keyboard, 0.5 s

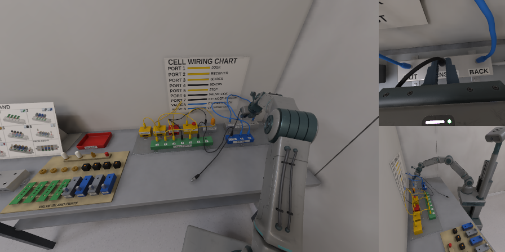R 369 470 726, -6 81 58, 100 0 9, 13. Base. Head 14 37. Camera 580, 0 61 79, 100 0 0

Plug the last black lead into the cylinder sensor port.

> f6 w2 x13
